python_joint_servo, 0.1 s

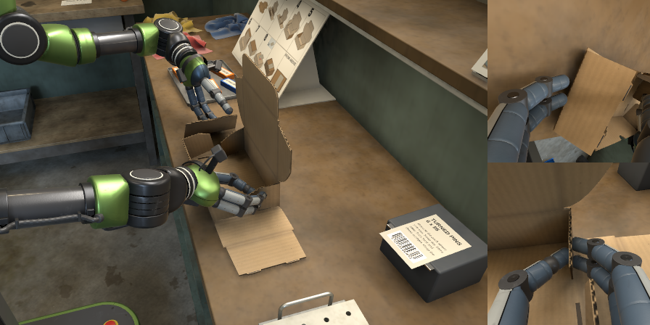R joints -12 -15 88 76 -30 22, 531 -100 38, 88 -1 -47, -1 -100 1, 0, tips 0 -5 143, 12 10 146, -12 9 147. L joints 21 4 79 74 -87 83, 516 196 47, 20 -51 -84, 31 -78 55, 82, tips 0 91 137, 12 -8 147, -12 -8 147. Torso joints 757. Base. Camera 343 -656 554, 23 77 -60, 96 -29 0
right.servo_j([-0.203, -0.256, 1.538, 1.319, -0.522, 0.390])
right.gripper.move(0.000)
right.move_thumb(0.000, -0.005, 0.143)
right.move_index(0.012, 0.010, 0.146)
right.move_middle(-0.012, 0.009, 0.147)
left.servo_j([0.372, 0.064, 1.376, 1.283, -1.527, 1.448])
left.gripper.move(0.082)
left.move_thumb(0.000, 0.091, 0.137)
left.move_index(0.012, -0.008, 0.147)
left.move_middle(-0.012, -0.008, 0.147)
torso.move(0.757)
base.move(0.000, 0.000, 0.000)

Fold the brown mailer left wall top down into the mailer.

right.servo_j([-0.203, -0.251, 1.507, 1.375, -0.519, 0.326])
right.move_thumb(0.000, 0.009, 0.136)
right.move_index(0.012, -0.005, 0.140)
right.move_middle(-0.012, -0.005, 0.141)
left.servo_j([0.319, 0.070, 1.302, 1.277, -1.455, 1.400])
left.move_thumb(0.000, 0.090, 0.138)
left.move_middle(-0.012, -0.009, 0.146)
